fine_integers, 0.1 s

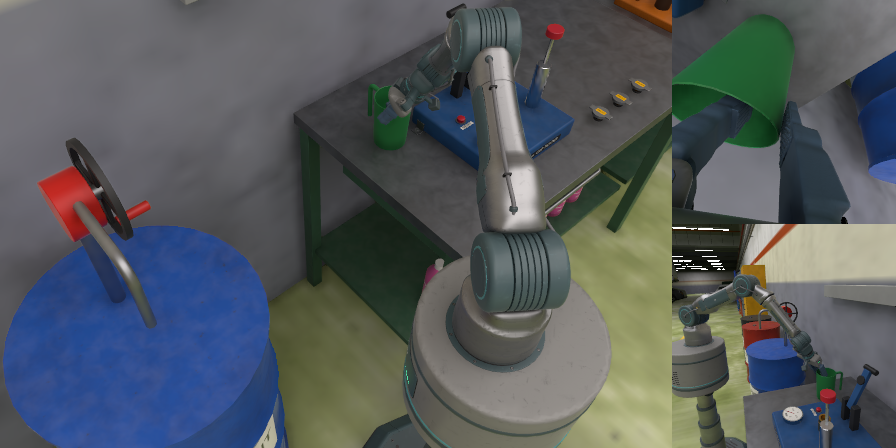R 256 -696 122, 45 -21 -87, 36 93 -4, 35. Camera 258 575 1242, 6 -62 -78, -99 -11 1
25589,-69636,12221,4746,25906,-1769,3499

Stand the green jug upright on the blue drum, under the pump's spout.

25601,-69646,12169,4745,25901,-1759,0
